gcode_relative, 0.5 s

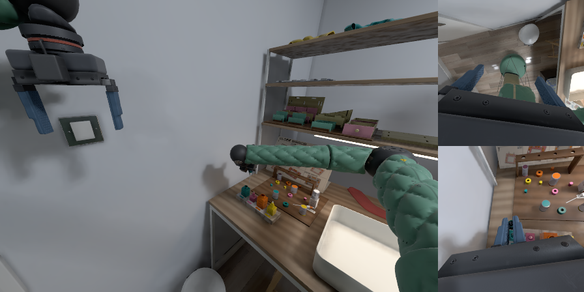R 810 -403 205, 43 -56 -71, -79 -61 0, 9. L 498 153 562, 0 0 -100, 0 -100 0, 110. Base. Camera 151 -26 626, 90 -26 -35, -27 -96 0

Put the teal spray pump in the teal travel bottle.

T1 G91 G1 X1.5 Y12.1 Z-14.8 A0.0 B0.0 C0.0 S5.6
T2 G91 G1 X-0.5 Y-0.2 Z0.2
M100 (base) -0.1 -0.1 0.0
